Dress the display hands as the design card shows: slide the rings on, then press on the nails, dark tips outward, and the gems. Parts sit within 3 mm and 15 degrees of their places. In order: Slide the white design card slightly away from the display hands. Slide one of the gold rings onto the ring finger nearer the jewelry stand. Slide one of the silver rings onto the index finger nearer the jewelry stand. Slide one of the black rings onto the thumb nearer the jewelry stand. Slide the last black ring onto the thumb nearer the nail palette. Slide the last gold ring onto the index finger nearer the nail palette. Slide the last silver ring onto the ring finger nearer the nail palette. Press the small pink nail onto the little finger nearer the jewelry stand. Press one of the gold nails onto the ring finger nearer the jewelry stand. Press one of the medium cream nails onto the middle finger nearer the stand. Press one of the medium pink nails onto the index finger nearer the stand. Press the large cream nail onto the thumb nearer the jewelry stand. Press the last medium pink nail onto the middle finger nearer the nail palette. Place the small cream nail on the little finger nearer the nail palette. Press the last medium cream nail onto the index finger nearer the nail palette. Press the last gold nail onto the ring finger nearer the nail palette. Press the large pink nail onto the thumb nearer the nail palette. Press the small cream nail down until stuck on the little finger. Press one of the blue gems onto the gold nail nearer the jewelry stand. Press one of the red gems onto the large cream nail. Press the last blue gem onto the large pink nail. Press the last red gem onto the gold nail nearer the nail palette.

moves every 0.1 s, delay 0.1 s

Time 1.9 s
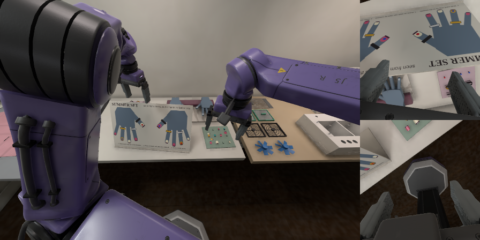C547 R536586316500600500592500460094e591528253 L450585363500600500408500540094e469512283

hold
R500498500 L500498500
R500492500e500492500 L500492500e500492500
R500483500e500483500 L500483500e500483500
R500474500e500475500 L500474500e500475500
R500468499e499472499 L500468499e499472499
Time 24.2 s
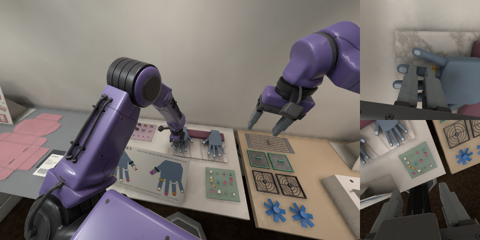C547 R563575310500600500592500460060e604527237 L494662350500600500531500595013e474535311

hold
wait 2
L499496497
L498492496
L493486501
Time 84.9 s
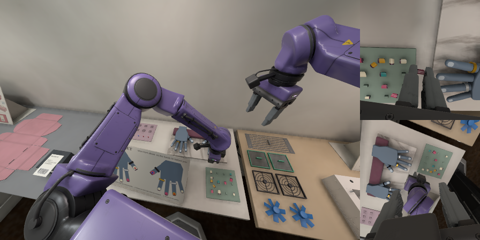C547 R565574323500600499537500407060e597527246 L537655323503600505527494596012e470548321

L435500533502509500500
L434500534503509500500
L434501533503508500500e438499502
L436502533503508499500e437504499
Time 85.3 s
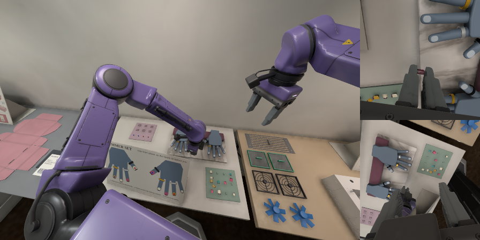C547 R565574323500600499537500407060e597527246 L515655334504600508537491592012e449545324

L440504530503508499500e440509497
L447506527503509499500e448509494
L461508520502507500500e464511496
L475510512501505500500e479509498
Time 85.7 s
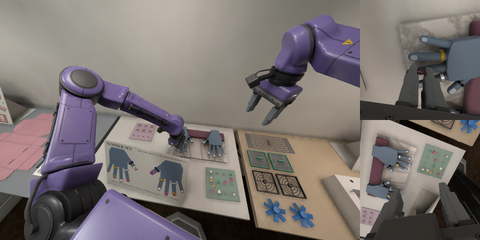C547 R565574323500600500537500407060e597527246 L494656345507599511546487588012e428547323

L489508506e492505500
L496504502e498502500
hold
hold
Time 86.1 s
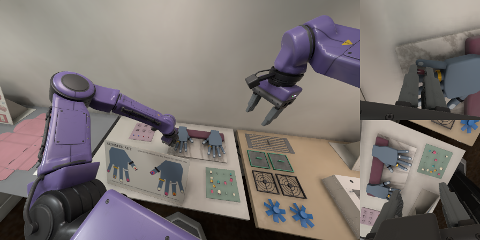C547 R565574323500600499537500407060e597527246 L487659348508599511550486586012e422549323

hold
L499504501501500500500
L498508502
L497511502501499501500
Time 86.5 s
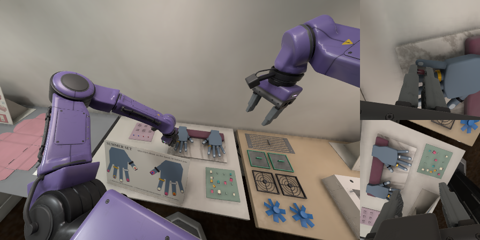C547 R565574323500600499537500407060e597527246 L487658348507599512550486586012e423549323

L498510501
L499508500
L499505500500500500500
L500503500
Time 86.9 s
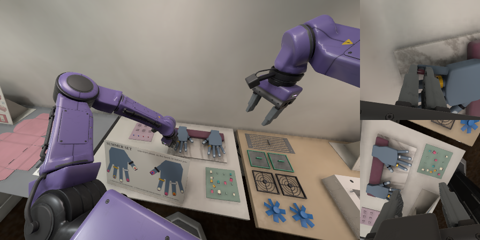C547 R565574323500600499537500407060e597527246 L487662349506599513549486586012e424550324

hold
L500500500
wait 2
L500500500
L500500500500500500505
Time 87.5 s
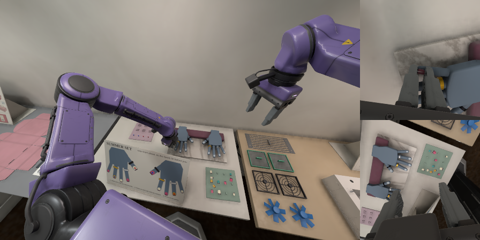C547 R565574323500600499537500407060e597527246 L486663349507599513549486586012e424551324

hold
L500499500
L500496500
L500493500499500500500
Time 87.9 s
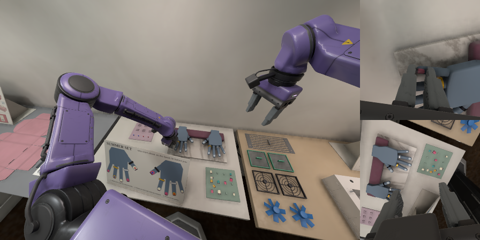C547 R565574323500600499537500407060e597527246 L487663349507599513549486586017e424551324

L497494500496500502500
L495497500493500504500
L495500500491500506500
L498501499491500505483
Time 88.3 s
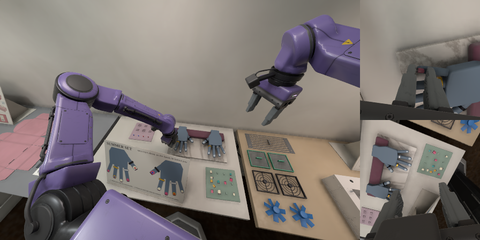C547 R565574323500600500537500407060e597527246 L485661349504600508550491586017e424550324

L501501499494500503500
L501502499
L500503500499500501500
L499504500
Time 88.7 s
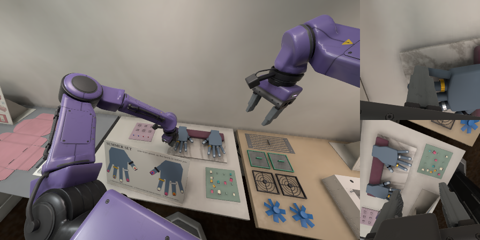C547 R565574323500600499537500407060e597527246 L485662348500600501550499587000e426552325

L500506500
L500507500
L500506500
hold
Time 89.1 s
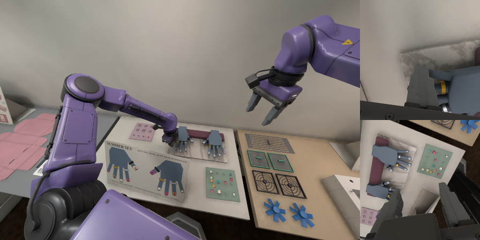C547 R565574323500600500537500407060e597527246 L485663349500600501550499587000e427552326

hold
hold
hold
hold
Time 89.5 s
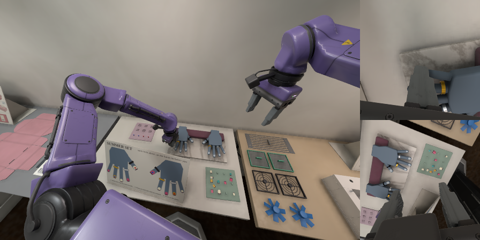C547 R565574323500600500537500407060e597527247 L485663349500600501550499587000e427552326

hold
hold
hold
hold
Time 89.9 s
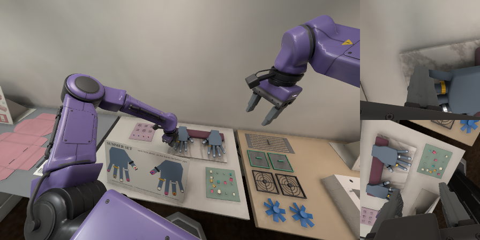C547 R565574323500600500537500407060e597527247 L485663349500600501550499587000e427552326

hold
hold
hold
hold
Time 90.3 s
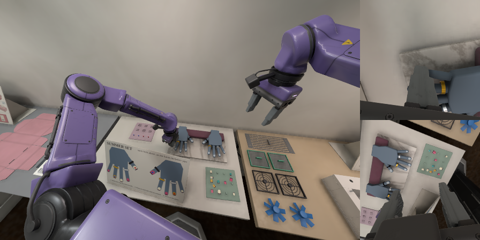C547 R565574323500600500537500407060e597527247 L485663349500600501550499587000e427552326

hold
L500499500
L501493500e495499498
L508486501499499500500
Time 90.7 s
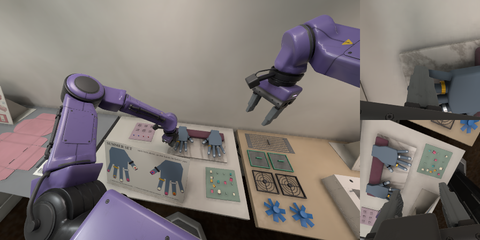C547 R565574323500600500537500407060e597527246 L485662349500600501550500587000e427552326

L518481502500498500500
L539481503500495500500
L558485503500493500525
L573491502500492500500e560502507
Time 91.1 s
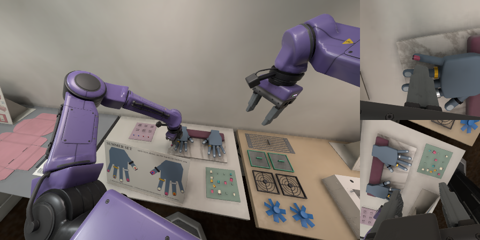C547 R565574323500600500537500407060e598527246 L493656350500600501547500588000e430550325

L578495498500492500500e564506504
L577499489500491499500e563509500
L573499478500491499500e561508495
L564500462501491499500e555502489
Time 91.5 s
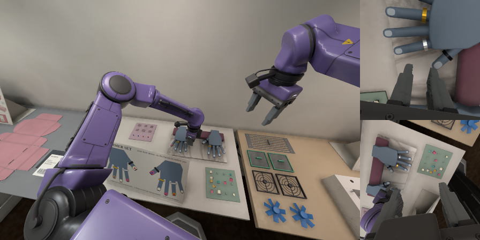C547 R565574323500600499537499407060e597527246 L519655348499600500537500593025e451551326

L555499449501491499500e548496485
L541500437501491499500
L530501430500491499500
L518507426500492500500
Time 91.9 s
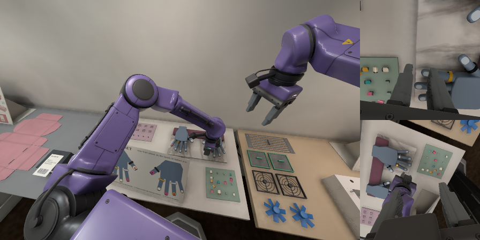C547 R565574323500600499537499407060e597527246 L537655331500600501527499596025e469551322

L511513427500492500500
L506524436500492500500e533497478
L504532449499491500500
L502533468499493500500
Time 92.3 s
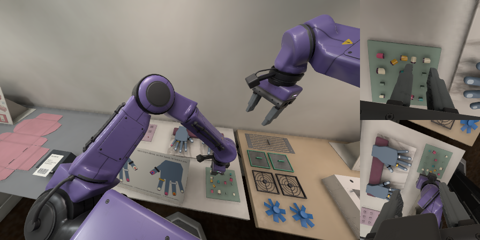C547 R565574323500600499537500407060e597527246 L542660307499600501517499598025e481546314

L500526484499495500500
L500515495
hold
L500501500
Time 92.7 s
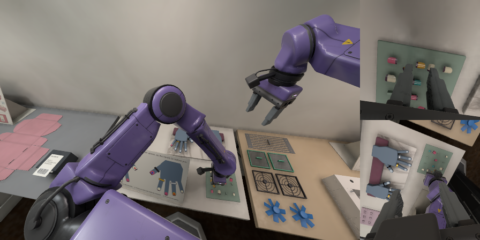C547 R565574323500600499537499407060e597527246 L542669300499600500511500599025e488550310

hold
hold
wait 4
L499500501
hold
